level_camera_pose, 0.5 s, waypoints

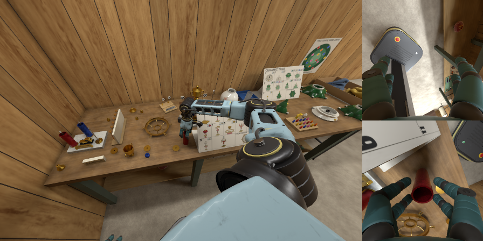R 32 597 479, 0 100 -1, -33 -1 -95, 38, tips 19 -27 131, 19 27 131, -19 27 131, -19 -27 131. L -254 666 -57, 21 92 33, 4 -34 94, 112, tips 19 66 131, 19 -66 131, -19 -66 131, -19 66 131. Base. Head -42 45. Camera 1458, 0 71 71, 100 0 0
R508649370500600499467499405038t500500500i500500500m500500500r500500500 L437666236521592533504466594112t500500500i500500500m500500500r500500500 B500500500 E500500

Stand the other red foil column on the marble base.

R508651370499600500467500405023t500511500i500488500m500488500r500512500
